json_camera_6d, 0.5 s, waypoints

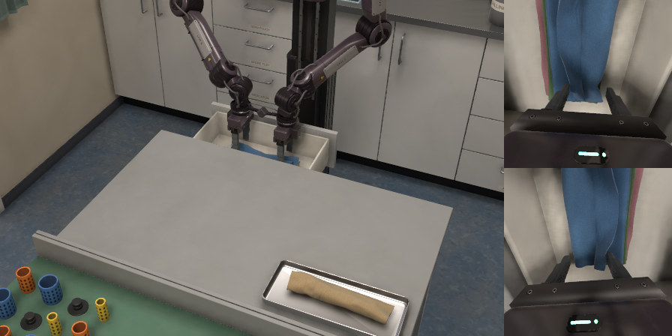R -38 -90 2255, -1 81 58, -42 53 -74, 70. L 112 -48 2200, -1 81 58, 42 -52 74, 70. Base. Camera 2069, -1 -78 -62
{"right": {"position": [-0.038, -0.090, 2.255], "rotation": [0.909, 0.250, -0.335, -0.418, 0.526, -0.741], "gripper": 0.070}, "left": {"position": [0.112, -0.048, 2.200], "rotation": [-0.908, -0.251, 0.336, 0.419, -0.523, 0.742], "gripper": 0.070}, "base": [0.000, 0.000, 0.000]}

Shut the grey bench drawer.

{"right": {"position": [-0.037, -0.093, 2.258], "rotation": [0.909, 0.247, -0.337, -0.418, 0.560, -0.716], "gripper": 0.066}, "left": {"position": [0.113, -0.051, 2.203], "rotation": [-0.908, -0.247, 0.339, 0.419, -0.561, 0.714], "gripper": 0.065}, "base": [0.000, 0.000, 0.000]}
